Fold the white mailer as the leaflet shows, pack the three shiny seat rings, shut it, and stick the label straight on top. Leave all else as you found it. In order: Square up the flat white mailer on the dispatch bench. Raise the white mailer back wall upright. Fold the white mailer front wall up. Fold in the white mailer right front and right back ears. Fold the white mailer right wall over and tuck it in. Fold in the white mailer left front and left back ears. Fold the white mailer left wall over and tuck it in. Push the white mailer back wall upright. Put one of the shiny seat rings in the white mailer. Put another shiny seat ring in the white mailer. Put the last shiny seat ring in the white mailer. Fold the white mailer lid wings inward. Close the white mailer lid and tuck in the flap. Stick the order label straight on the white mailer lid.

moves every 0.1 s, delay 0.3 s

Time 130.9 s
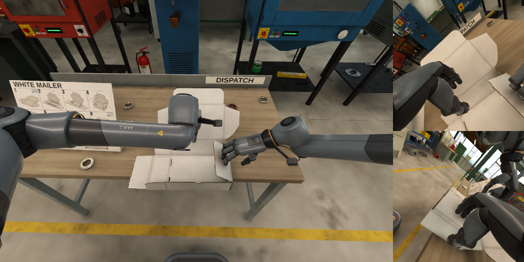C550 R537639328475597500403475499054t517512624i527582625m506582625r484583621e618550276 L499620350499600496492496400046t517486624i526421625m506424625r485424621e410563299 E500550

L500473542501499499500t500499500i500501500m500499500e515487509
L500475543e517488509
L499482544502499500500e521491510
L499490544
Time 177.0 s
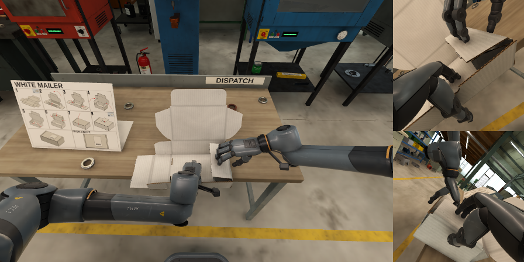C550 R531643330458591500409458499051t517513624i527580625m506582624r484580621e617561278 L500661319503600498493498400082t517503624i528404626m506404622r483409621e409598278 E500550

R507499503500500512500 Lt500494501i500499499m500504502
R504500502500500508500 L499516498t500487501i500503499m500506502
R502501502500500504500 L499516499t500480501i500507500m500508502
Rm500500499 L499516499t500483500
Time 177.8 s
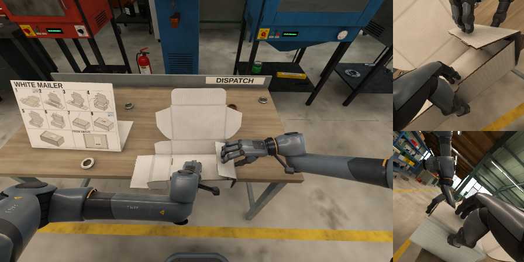C550 R534642330439579500421439498051t517512624i527580625m506579625r484580621e617567275 L501661319504600497493498400063t517487625i528406626m506408623r483409621e409598278 E500550

R495499502500500498500 Lt500504500i500502500
R496497502500500497500 Lt500504500i500501500
R497496502t500503500 Lt500504500i500501500m500503502
R497495502500500498500 Lt500502500m500505502r500502500
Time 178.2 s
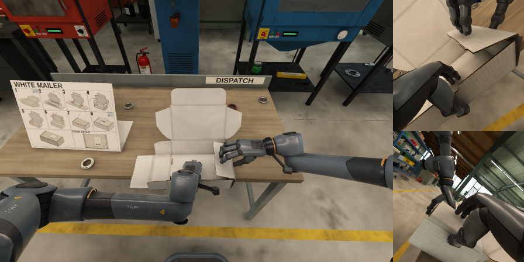C550 R532641330439580499420439498051t517513624i527580625m506580624r484580621e617567275 L501661320504600498493498400064t517489624i528407625m506410623r484414621e409598277 E500550

R497496502499500498500t500504499
R497498502499500498500 Lt500501500
R498502502500500498500
R499506502t501503500
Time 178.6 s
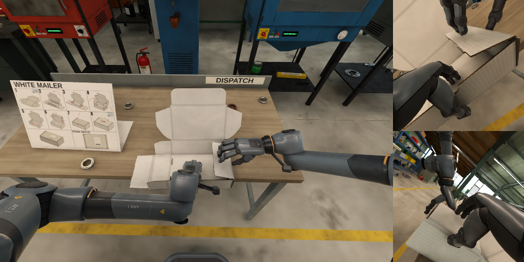C550 R531639330442582500418442498052t517512624i527580625m506580624r484580621e617565275 L501661320503600497492498400069t517494624i528407625m506410623r484414621e409598278 E500550

R499506502
hold
Rt500500501
Lm500504502
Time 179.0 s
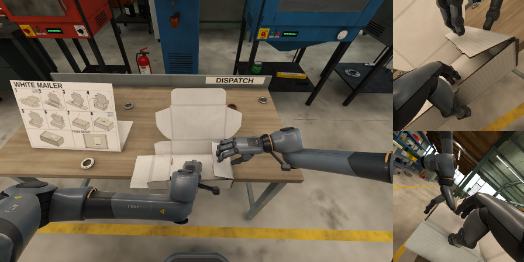C550 R530639330445583500417445498049t517515623i527580625m506580624r484580621e617564276 L501661320503600497492498400070t517495624i528407625m506410623r484416621e409598278 E500550

Rt500499501
R499506501 Lt500503500i500499501m500502503r500498500
R498508501t500498500 L498516494t500510500i501494501m500497502r499489501
R498508501 L498516493t500514499i501489499m500489502r498481500
Rt501496500 L498516493t500515498i501492499m500489501
R498508502 L498505495493502501500i501491498m500489502r499489499
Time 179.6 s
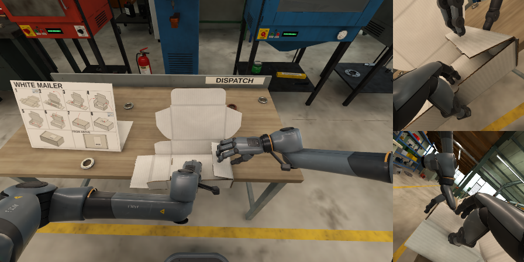C550 R530640330445584500416445498047t517516624i527580625m506580624r484580621e617564276 L501661320503600497492498400072t517496624i528406625m506409623r484415621e409598278 E500550

Rt501495501 L497488497493505503500i501493498m500490502r499492499e495488509
L497468500494505503500i500496499m500491502r500496500e493482513
L499452502497503501500i500501500m500499501r500500499e494481513
Rt500501500 L498452511499500500500t500495502i499507502m500509501r501508500e495483512
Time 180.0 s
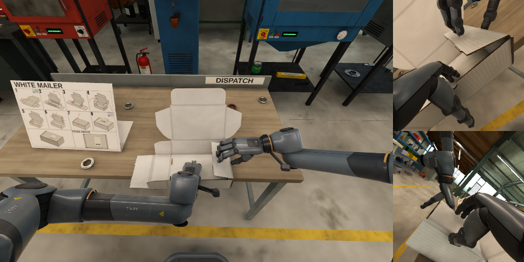C550 R530640330445584500416445498049t517515623i527580625m506580624r484580621e617565276 L500660317502600496492496400096t516511622i529396624m506400623r482397621e408598277 E500550

Rt500502500 L495461528501498500500t500489502i499511501m500512500r501512500e498483513
L493469540501497500500t500484502i499510500m500511500r501513500e500482514
L493471544501497500500t500488501i499508499m500511500r501512500
L495467542502498500500i499508499m500512500r501512500
